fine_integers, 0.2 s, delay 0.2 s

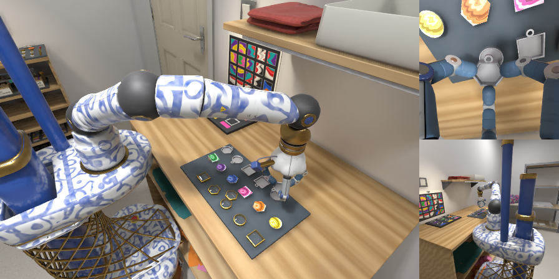R 447 -444 52, 1 -1 -100, 72 69 0, 32, tips 0 -25 132, 20 11 132, -20 11 133. Base. Camera 65 -678 556, 42 66 -63, 84 -55 -2
44670,-44422,5177,12274,28821,-110,3168,0,-2481,13249,2037,1142,13246,-2039,1139,13257,0,0,0

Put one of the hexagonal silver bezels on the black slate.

45480,-33241,5342,19715,24398,96,1681,0,-1880,12934,1139,651,12746,-1144,649,12751,-2,-14,-1
